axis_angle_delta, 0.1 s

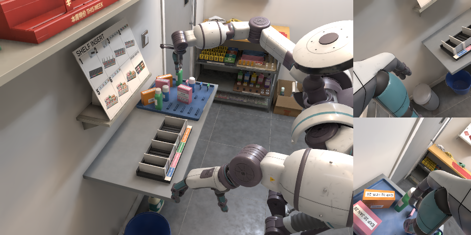R 845 -462 183, 1 0 -100, 22 -98 0, 37, tips 21 30 153, 30 87 155, 6 87 154. L 438 506 262, 0 0 -100, -100 0 0, 119, tips 22 14 152, 30 -130 154, 6 -130 154. Base. Camera 342 1014 972, 26 -75 -61, -95 -33 0

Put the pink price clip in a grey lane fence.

right position: 1.4 -5.4 0.8; rotation: -0.02 -0.02 -1.00 7.3; gripper: 4.0; thumb: 0.0 -0.1 0.0; index: 0.0 0.1 0.0; middle: 0.0 0.0 0.0
left position: 0.0 0.0 0.0
base: 0.0 0.0 0.0
